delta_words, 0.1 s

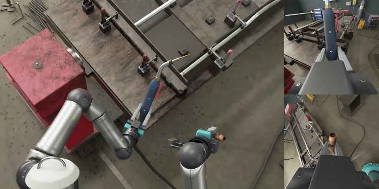R 314 1022 265, 49 75 45, -6 54 -84, 20. L 131 1361 459, 41 30 86, 91 -4 -41, 38. Camera 2372, 8 93 36, 100 -9 0

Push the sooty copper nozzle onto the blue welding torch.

R left 1 up 12 away 5 tipaway 1 cw 2 tipleft 1 close 19 L right 20 up 13 near 20 tipaway 6 cw 11 tipright 3 close 37
